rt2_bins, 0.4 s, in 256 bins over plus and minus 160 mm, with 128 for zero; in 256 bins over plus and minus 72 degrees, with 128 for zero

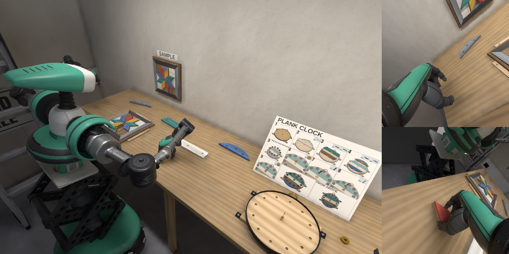R 347 -362 30, 0 -2 -100, -50 87 -2, 20, tips 15 22 124, 15 70 125, 7 43 71, -9 40 63, -21 39 57. L 403 415 186, 0 0 -100, -100 0 0, 28, tips 15 -17 124, 15 -77 126, 6 -43 74, -10 -40 66, -22 -39 59. Base. Camera -184 -951 764, 64 52 -57, 64 -77 2

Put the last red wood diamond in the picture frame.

0 128 128 130 128 128 128 241 128 128 128 128 128 128 128 128 125 128 128 125 128 128 126 128 128 128 128 128 128 179 128 128 128 128 128 128 128 128 128 128 128 128 128 128 128 128 128 128
